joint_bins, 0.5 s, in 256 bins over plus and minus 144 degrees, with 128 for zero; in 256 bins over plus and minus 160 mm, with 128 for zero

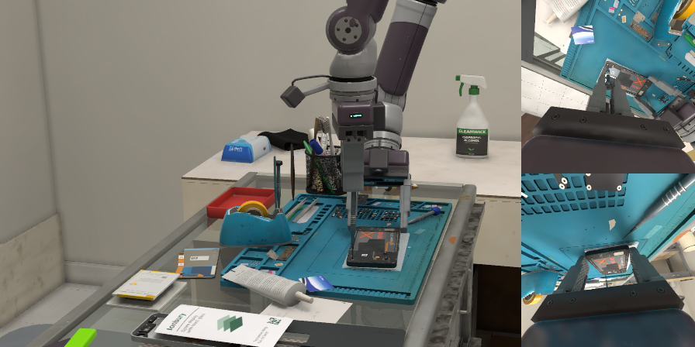R joints -20 43 56 63 76 37 -148, 402 74 25, -8 60 -80, -99 -14 0, 74. L joints 5 21 36 100 1 23 -166, 409 219 137, 0 -1 -100, 34 -94 1, 14. Torso joints 915. Base. Camera 121 1414 486, 33 -91 -26, -94 -33 -3

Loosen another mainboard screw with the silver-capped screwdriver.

128 128 128 128 128 128 128 184 128 128 128 128 128 128 128 0 128 128 128 128
